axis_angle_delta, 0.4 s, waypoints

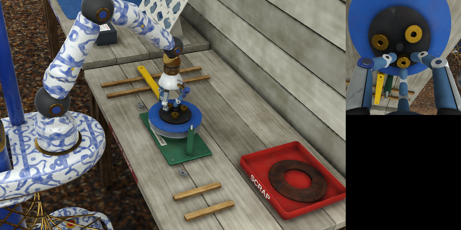R 494 41 136, 0 0 -100, -98 22 0, 33, tips 0 -24 146, 22 13 147, -21 12 146. Base. Camera -40 -1127 1063, 34 72 -61, 92 -39 6

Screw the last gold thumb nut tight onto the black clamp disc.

position: 0.0 0.0 0.0; rotation: 0.00 0.11 -0.99 0.5; gripper: 2.4; thumb: 0.0 0.4 0.0; index: -0.4 -0.2 0.0; middle: 0.4 -0.2 0.0
base: 0.0 0.0 0.0
